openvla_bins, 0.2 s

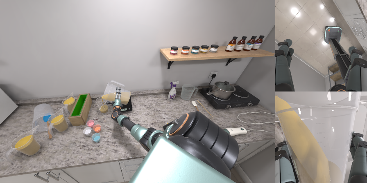R -187 29 923, -21 -63 74, 44 -74 -51, 126, tips 0 -78 144, 12 69 147, -12 69 147. L -406 294 -4, 0 78 62, 61 -49 62, 126, tips 0 75 145, 12 -74 147, -12 -74 147. Camera 802, 0 -78 -62

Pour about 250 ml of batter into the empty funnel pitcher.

128 128 128 128 129 127 232 128 128 128 128 128 128 128 128 128 128 128 128 128 128 128 255 128 128 128 128 128 128 128 128 128
